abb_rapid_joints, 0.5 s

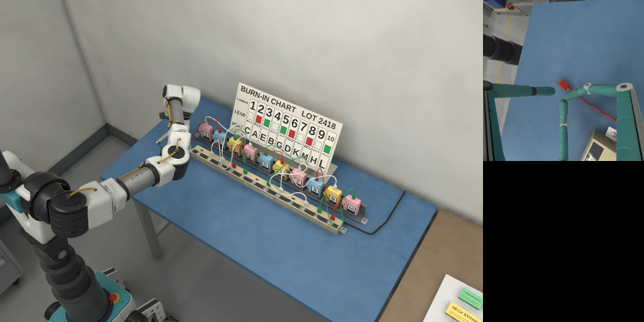R joints 77 10 -76 59 97 -106 63, 576 -13 810, -50 11 -86, 84 -18 -52, 15, tips 0 -24 171, 8 4 165, -8 5 165. Torso joints 317. Base. Camera -274 -1086 2300, 51 41 -75, 59 -81 -4
MoveAbsJ [76.5,10.3,-75.8,59.1,97.2,-105.8,63.0], vmax, fine, tool0;
g_MoveTo 14.9;
Set_thumb [0.0,-23.9,170.9];
Set_index [7.5,4.3,165.2];
Set_middle [-7.5,4.7,165.0];
Set_torso [316.9];
Set_base [0.0,0.0,0.0];

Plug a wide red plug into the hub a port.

MoveAbsJ [76.5,10.4,-75.8,59.2,97.2,-105.8,63.0], vmax, fine, tool0;
g_MoveTo 21.8;
Set_thumb [0.0,-35.1,176.4];
Set_index [7.4,4.2,165.4];
Set_middle [-7.4,4.6,165.3];
Set_base [0.0,0.1,0.0];
